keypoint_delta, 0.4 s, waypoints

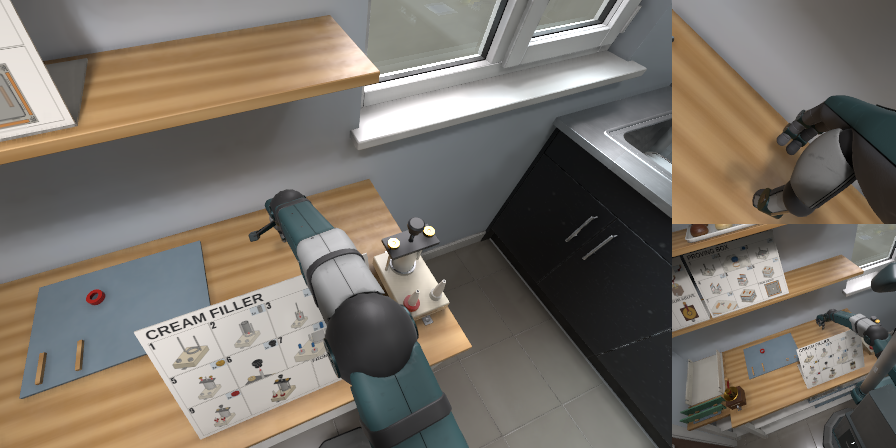R -153 702 489, 0 100 -1, -40 1 92, 55, tips 15 12 124, 21 82 125, 4 81 126. Base. Head 72 54. Camera 787, 0 81 58, 100 0 0

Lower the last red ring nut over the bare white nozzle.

R495505499498500507501498498t500500500i500500500m500500500 B500500500 E499500
